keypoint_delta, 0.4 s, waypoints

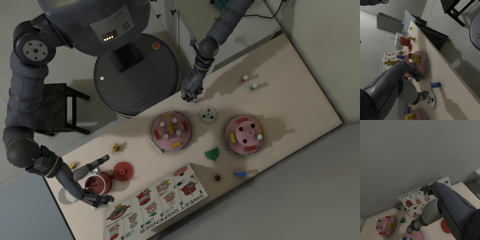R -205 790 -65, 82 54 17, 8 18 -98, 96, tips 15 -12 123, 21 106 124, 4 106 125, -13 107 122, -28 104 102. L 61 1115 250, 28 85 -44, 85 0 53, 34, tips 15 -22 124, 24 -71 125, 6 -71 126, -10 -40 66, -21 -39 60. Camera 1201, 0 99 13, 100 0 0

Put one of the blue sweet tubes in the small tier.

R500500500 L505537494495499496507499503t500496500i500503500m500504500r500499500l501500500
